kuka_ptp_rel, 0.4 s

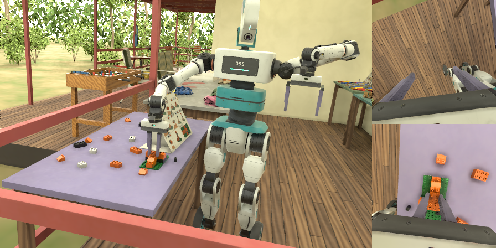R joints 62 25 -64 50 -117 84 10, 593 -268 57, 0 0 -100, 19 -98 0, 31. L joints -4 114 12 124 114 -83 36, 329 361 325, 0 0 -100, 0 -100 0, 128. Torso joints 401. Base. Camera 1879 439 618, -89 -38 -26, -41 91 7

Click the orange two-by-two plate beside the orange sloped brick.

R: PTP_REL {A1 0.07, A2 0.04, A3 -0.01, A4 0.09, A5 0.00, A6 0.16, A7 0.14}
R: GRIP(45.8)
